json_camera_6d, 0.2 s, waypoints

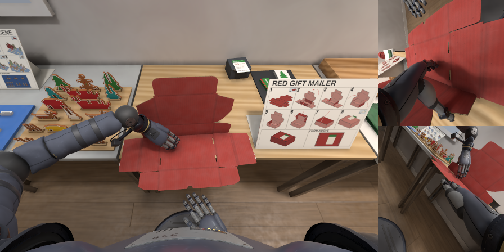R 42 360 599, -21 28 94, -54 -83 13, 29, tips 56 104 74, 27 143 97, 4 153 102, -17 146 96, -40 123 85. L -125 45 712, 3 -2 100, -76 -65 1, 96, tips 13 25 115, 21 -118 116, 4 -120 117, -12 -120 114, -29 -116 93. Base. Head 0 56. Camera 1449, 0 -57 -82
{"right": {"position": [0.042, 0.360, 0.599], "rotation": [-0.814, 0.482, -0.325, -0.544, -0.829, 0.132], "gripper": 0.029, "thumb": [0.056, 0.104, 0.074], "index": [0.027, 0.143, 0.097], "middle": [0.004, 0.153, 0.102], "ring": [-0.017, 0.146, 0.096], "little": [-0.040, 0.123, 0.085]}, "left": {"position": [-0.125, 0.045, 0.712], "rotation": [-0.651, 0.758, 0.036, -0.758, -0.652, 0.012], "gripper": 0.096, "thumb": [0.013, 0.025, 0.115], "index": [0.021, -0.118, 0.116], "middle": [0.004, -0.120, 0.117], "ring": [-0.012, -0.120, 0.114], "little": [-0.029, -0.116, 0.093]}, "base": [0.000, 0.000, 0.000], "head": [0.000, 0.969]}

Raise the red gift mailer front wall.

{"right": {"position": [0.040, 0.354, 0.633], "rotation": [-0.812, 0.482, -0.329, -0.552, -0.818, 0.165], "gripper": 0.028, "thumb": [0.056, 0.104, 0.074], "index": [0.027, 0.142, 0.098], "middle": [0.004, 0.153, 0.102], "ring": [-0.017, 0.145, 0.096], "little": [-0.040, 0.123, 0.085]}, "left": {"position": [-0.127, 0.054, 0.721], "rotation": [-0.664, 0.747, 0.025, -0.748, -0.664, -0.004], "gripper": 0.096, "thumb": [0.020, 0.026, 0.115], "index": [0.030, -0.124, 0.113], "middle": [0.004, -0.120, 0.117], "ring": [-0.012, -0.120, 0.113], "little": [-0.029, -0.117, 0.092]}, "base": [0.000, 0.000, 0.001], "head": [0.001, 0.969]}
